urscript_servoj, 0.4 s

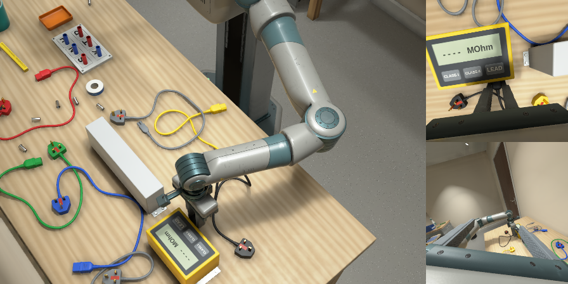R joints 78 16 -32 140 -104 69 65, 366 100 1290, 12 98 -16, 88 -18 -44, 128. L joints 54 75 -54 97 82 -94 -159, 512 572 843, -3 0 -100, 5 -100 0, 24. Torso joints 638. Camera 855 1088 2156, -33 -44 -83, -81 59 1
servoj([1.3594, 0.2816, -0.5573, 2.4512, -1.8227, 1.2063, 1.1289]) # right
rq_move(0) # right
servoj([0.9493, 1.3169, -0.9367, 1.6878, 1.4392, -1.6408, -2.7712]) # left
rq_move(207) # left
set_torso([0.638])

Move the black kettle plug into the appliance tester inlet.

servoj([1.3568, 0.2816, -0.5587, 2.4464, -1.8222, 1.2046, 1.1235]) # right
servoj([0.9413, 1.3263, -0.9329, 1.6989, 1.4318, -1.6133, -2.7674]) # left
rq_move(255) # left
